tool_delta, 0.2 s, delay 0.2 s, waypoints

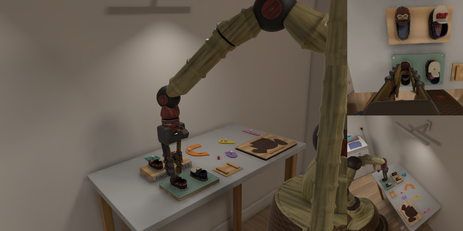R -30 485 899, 1 100 0, 81 0 59, 25. Base. Camera 559, -2 29 96, 100 7 0

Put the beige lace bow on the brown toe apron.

R500500508500501499498 B500500500
